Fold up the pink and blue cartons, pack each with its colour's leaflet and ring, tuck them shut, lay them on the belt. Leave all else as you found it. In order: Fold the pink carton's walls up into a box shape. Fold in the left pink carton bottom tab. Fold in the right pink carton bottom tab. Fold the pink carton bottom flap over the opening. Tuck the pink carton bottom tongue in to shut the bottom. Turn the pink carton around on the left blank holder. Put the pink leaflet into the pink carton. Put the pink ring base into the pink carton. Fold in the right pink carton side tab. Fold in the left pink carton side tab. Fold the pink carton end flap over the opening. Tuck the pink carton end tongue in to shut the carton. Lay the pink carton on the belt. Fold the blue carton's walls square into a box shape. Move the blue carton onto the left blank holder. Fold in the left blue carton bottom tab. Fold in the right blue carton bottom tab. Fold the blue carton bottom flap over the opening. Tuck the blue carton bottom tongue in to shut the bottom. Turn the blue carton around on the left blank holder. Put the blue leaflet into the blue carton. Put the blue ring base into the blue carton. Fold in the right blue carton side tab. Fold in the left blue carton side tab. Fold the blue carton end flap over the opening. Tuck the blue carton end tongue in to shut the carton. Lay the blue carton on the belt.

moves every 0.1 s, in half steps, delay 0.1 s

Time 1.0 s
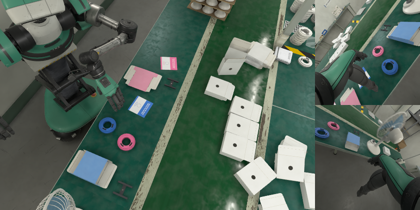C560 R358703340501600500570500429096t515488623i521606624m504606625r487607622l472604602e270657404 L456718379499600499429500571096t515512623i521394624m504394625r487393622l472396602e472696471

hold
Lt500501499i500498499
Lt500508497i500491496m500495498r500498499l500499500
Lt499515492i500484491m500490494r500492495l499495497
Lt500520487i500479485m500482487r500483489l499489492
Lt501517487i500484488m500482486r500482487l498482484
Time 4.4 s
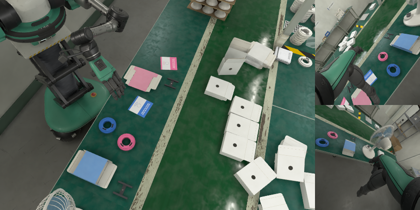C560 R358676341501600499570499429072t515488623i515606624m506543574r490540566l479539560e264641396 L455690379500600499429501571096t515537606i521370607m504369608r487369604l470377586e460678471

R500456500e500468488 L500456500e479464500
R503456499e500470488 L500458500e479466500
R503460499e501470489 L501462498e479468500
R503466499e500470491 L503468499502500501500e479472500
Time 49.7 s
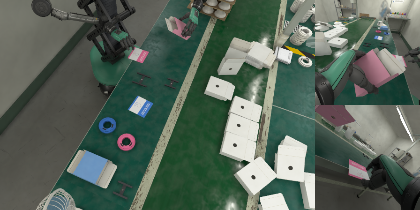C560 R472751496548579463564439453018t515523624i515569625m506544574r490540566l479539560e356694509 L551727521436575482484510598096t515517621i521387621m504392624r487392621l472394601e534685622

R478534520462498449500t500502500i500498500
R488540514462498449500t500504499i500495499m500500497r500501498l500501498
R503538502468498455500t500503500i500498500m501500500r500501500l501500500
R522526489481498473500t500501500m500500501l500500501
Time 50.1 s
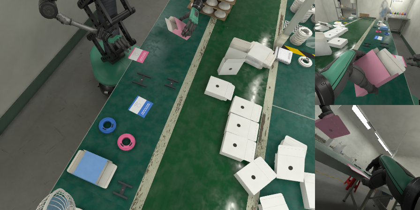C560 R469756498571546446537411473013t515527624i515566625m506543572r490540565l479539559e360701517 L551727521436575482484510598096t515517621i521387621m504392624r487392621l472394601e534685622

R535512478t500503500i500497500m500500499r500500499l500500499
R531502478t500502500i500498500m500500501r500500501l500500501
R520502486502500501500t500503500i500496500
Rt500503501l500500501
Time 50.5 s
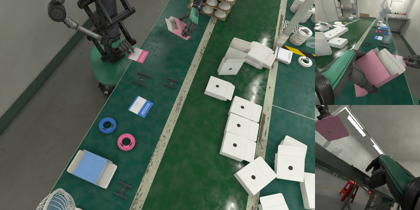C560 R475759494574537444530407478010t515529624i515564625m506543573r490540565l479539559e369707519 L551727521436575482484510598096t515517621i521387621m504392624r487392621l472394601e534685622

Ri500496500
Rt500504500i500496500
Rt499505500i500496500
Rt500505500i501496500
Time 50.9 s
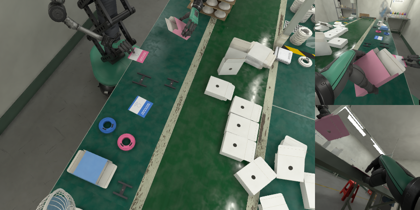C560 R475759494574538445530407478004t515533625i516560625m507543574r490541566l479539560e370708518 L551727521436575482484510598096t515517621i521387621m504392624r487392621l472394601e534685622

R500492500t500505500i501496500
R500474500t500505500i500496500
R502450501500496500500t500505500i500496500
R505422503499488502500t500505500i500496500
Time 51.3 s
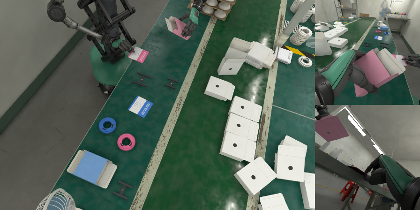C560 R475755494574538445531407478000t515539625i516555625m507543574r490541566l479539560e369707518 L551727521436575482484510598096t515517621i521387621m504392624r487392621l472394601e534685622

R514404508498480503500t500503499i500498499
R525400512498476503500t500506498i501494498m500500498r500500498l500500498
R534402517498476503500m500500497r500500497l501500497
R539404520498476503500t501506498i501494498m500500497
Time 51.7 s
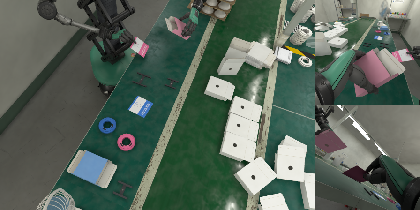C560 R479737496580539455536408483000t515541624i516554625m507543573r490541565l478539559e361698510 L551727521436575482484510598096t515517621i521387621m504392624r487392621l472394601e534685622

R544408525498476503500m500500497r500500497l501500497
R549412527498476503500m500500497r500500497
R552414529498476503500m500500497l500500498
R554416530498476503500m500500497r499501498l500501498
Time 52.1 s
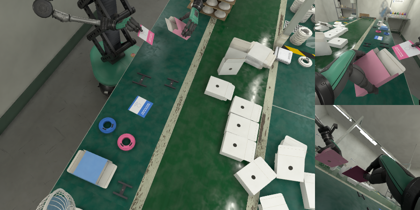C560 R489718502585542468541409491000t515541624i516553625m507543569r491540561l479539555e360691503 L551727521436575482484510598096t515517621i521387621m504392624r487392621l472394601e534685622

R558420532498476503500
R562424533498476503500
R565432532498476503500
R567448531498476503500
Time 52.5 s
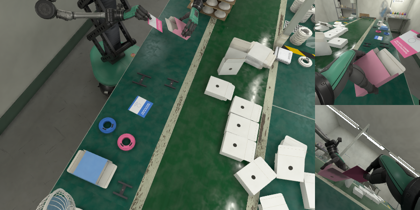C560 R501703509588544482544410499000t515541624i516553625m507543567r490541560l479540554e365691500 L551727521436575482484510598096t515517621i521387621m504392624r487392621l472394601e534685622

R560464527499480502500
R540480518499488502500
R518492508
hold
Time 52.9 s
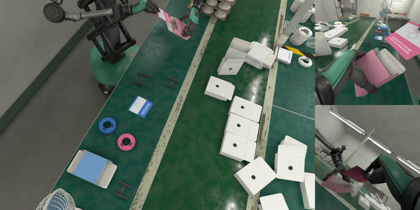C560 R512696514589545492546411505000t515541624i516553625m507543567r490541560l479540554e375695498 L551727521436575482484510598096t515517621i521387621m504392624r487392621l472394601e534685622

hold
hold
hold
hold
R510512503505498512500
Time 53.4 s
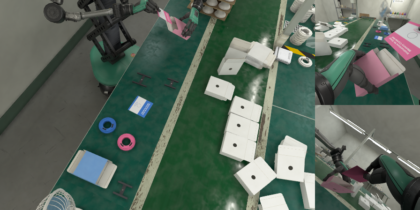C560 R512696514589545492546411505000t515541624i516553625m507543567r490541560l479540554e376695497 L551727521436575482484510598096t515517621i521387621m504392624r487392621l472394601e534685622

R518526508511498522500t501509497i502491497m500501499r500501498
R521530507508498518500t501511496i502489496m500501498l500501498
R518528505502500508500m500500497r500501497
R519524506m500501497
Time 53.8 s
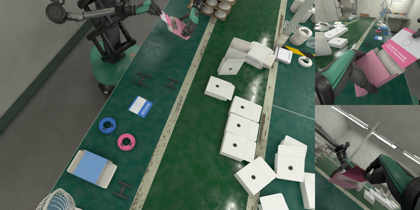C560 R515701515584555496555416502000t515542624i517553625m507544565r490542558l478541553e380692493 L551727521436575482484510598096t515517621i521387621m504392624r487392621l472394601e534685622

R524524507r500501498l500501499
R537530507499500502500
R551538511500500504500
R559542513499500506500
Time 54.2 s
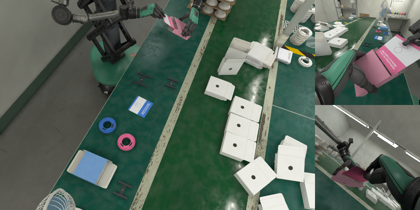C560 R522707516583555495555417502000t515542624i517553625m507545563r490543556l478542551e385697496 L551727521436575482484510598096t515517621i521387621m504392624r487392621l472394601e534685622

R561544514e562520516
R559540513e557524525
R551538511499500502500t501508497i501492497e548528534
R530524508t500503499i500497499e527520525
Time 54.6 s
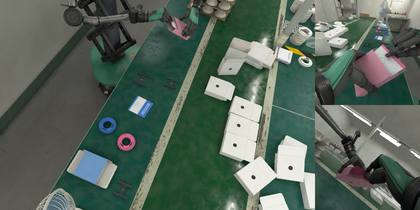C560 R534716519582557495557418502000t515542624i517553625m507545563r490543556l478542551e397702500 L551727521436575482484510598096t515517621i521387621m504392624r487392621l472394601e534685622

R511508501t500499500i500501500e510506510
R500500500t500499500
Rt500498500i500502500
Rt500498500i500502500
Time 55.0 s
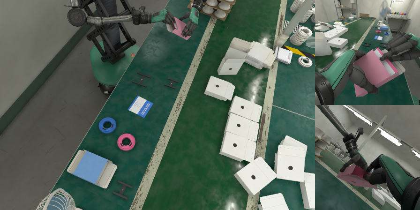C560 R537718519581558495558419502000t515540624i516554625m507545563r490543556l478542551e401704503 L551727521436575482484510598096t515517621i521387621m504392625r487392621l472394601e534684622

Rt500494500i499506500m500500502r500499501l500499501
Rt500493500i499506500m500501504r500498504l500500503
Rm500499505l500499504
Rm500498507r500499507l501498506
